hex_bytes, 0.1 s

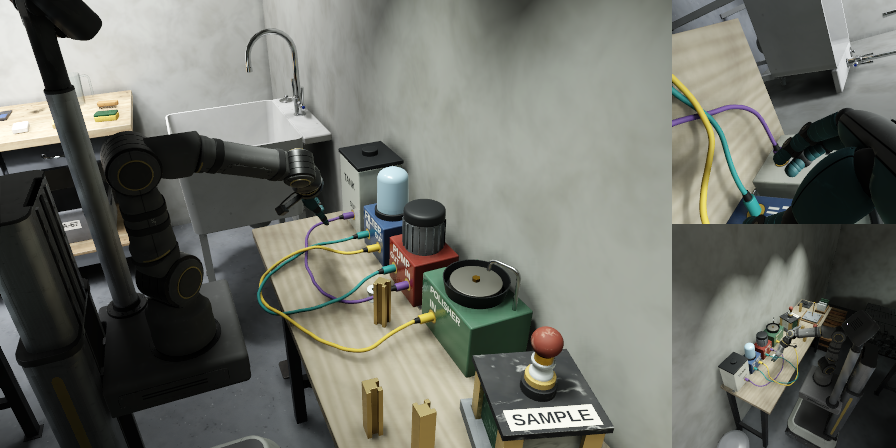R -64 595 1077, 41 90 13, -32 1 95, 45, tips 13 10 104, 18 68 105, 4 68 105. Base. Camera 766, -2 50 87, 100 5 0

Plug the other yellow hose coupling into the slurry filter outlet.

done
